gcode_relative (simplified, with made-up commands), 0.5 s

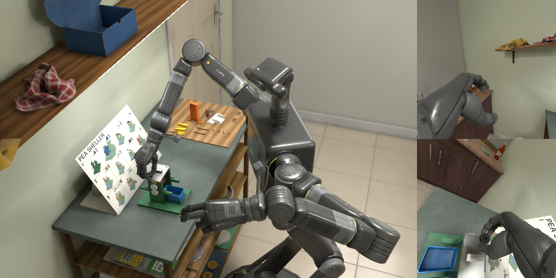R 461 -174 167, 0 -1 -100, 76 65 -1, 18, tips 15 30 124, 24 63 125, 6 64 125, -10 42 56, -22 41 51. L 334 421 507, 61 -45 -66, -80 -35 -50, 61, tips 15 -8 124, 24 -85 125, 6 -85 125, -10 -40 66, -21 -39 59. Base. Camera 406 1268 1382, -11 -80 -59, -99 16 -3

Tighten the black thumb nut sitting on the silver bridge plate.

T1 G91 G1 X0.7 Y-0.7 Z0.8 A0.2 B0.0 C-27.4 S3.7
T1 M100 (thumb) 0.2 -2.2 1.1
T1 M100 (index) -0.7 -0.1 -0.3
T1 M100 (middle) 0.2 0.5 0.4
T1 M100 (ring) 0.3 -0.6 1.3
T1 M100 (little) -0.5 0.1 1.1
T2 G91 G1 X-0.3 Y-0.9 Z0.4 A0.0 B0.0 C0.0 S61.6
